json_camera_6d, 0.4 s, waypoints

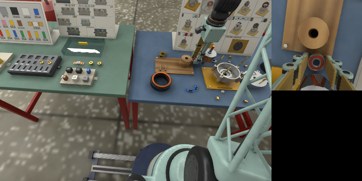R 407 -221 827, 0 53 85, 4 -85 53, 45. Base. Camera 1443, 0 -53 -85
{"arm": {"position": [0.407, -0.221, 0.827], "rotation": [-0.999, -0.033, 0.024, 0.041, -0.847, 0.530], "gripper": 0.045}, "base": [0.000, 0.000, 0.000]}

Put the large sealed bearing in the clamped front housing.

{"arm": {"position": [0.413, -0.294, 0.687], "rotation": [-0.999, -0.033, 0.021, 0.040, -0.846, 0.532], "gripper": 0.035}, "base": [0.000, 0.000, 0.000]}
